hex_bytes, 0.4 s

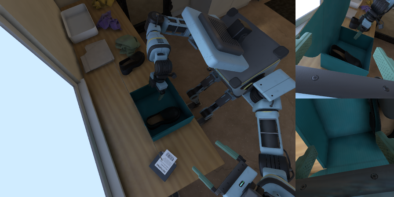R -29 769 392, -24 96 -13, 48 0 -88, 104. L 152 531 16, -64 26 72, 75 1 67, 110. Base. Camera 1755, -9 91 41, 100 9 0

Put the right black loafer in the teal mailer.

8932A47A37E480976E000800800800800800800000800800800
